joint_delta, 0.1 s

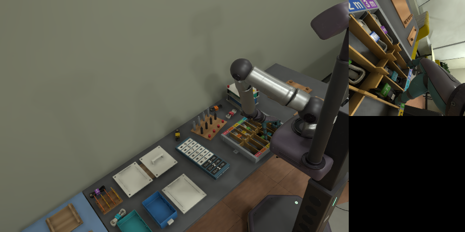R joints -21 67 -20 116 -29 34 122, 296 -108 59, -44 -2 -90, -4 -100 4, 96, tips 15 -10 124, 24 103 125, 6 104 125, -10 40 62, -22 39 56. Torso joints 826. Base. Camera -336 962 1298, 63 -41 -66, -63 -77 -12

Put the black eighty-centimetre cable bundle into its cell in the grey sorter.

R492458492528481496510474t500515501i500486501m500487500r500500504l500500503
